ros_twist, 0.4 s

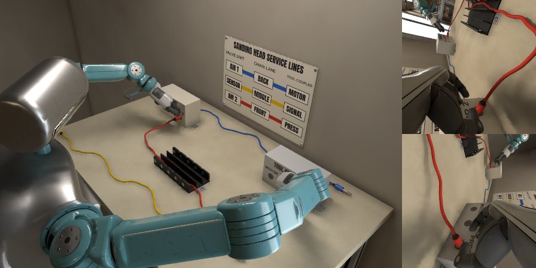R 697 -292 67, 59 -5 -81, 8 100 0, 15, tips 17 26 106, 17 68 108, 6 43 74. L 685 315 67, 53 5 -84, -9 100 0, 14, tips 17 -27 107, 17 -68 108, 6 -44 74. Base. Camera 26 -692 774, 51 65 -56, 78 -62 0

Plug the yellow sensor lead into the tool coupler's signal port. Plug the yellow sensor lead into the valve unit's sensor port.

right_twist: {linear: {x: -0.079, y: -0.022, z: 0.040}, angular: {x: 0.00, y: -0.12, z: -0.67}}
right_gripper: {position: 0.015}
right_thumb: {thumb_x: 0.000, thumb_y: 0.000, thumb_z: 0.000}
right_index: {index_x: 0.000, index_y: 0.000, index_z: 0.000}
right_middle: {middle_x: 0.000, middle_y: 0.000, middle_z: 0.000}
left_twist: {linear: {x: -0.084, y: 0.046, z: 0.037}, angular: {x: 0.00, y: 0.02, z: 0.37}}
left_gripper: {position: 0.014}
left_thumb: {thumb_x: 0.000, thumb_y: 0.000, thumb_z: 0.000}
left_index: {index_x: 0.000, index_y: 0.000, index_z: 0.000}
left_middle: {middle_x: 0.000, middle_y: 0.000, middle_z: 0.000}
cmd_vel: {linear: {x: 0.000, y: 0.000}, angular: {z: 0.000}}
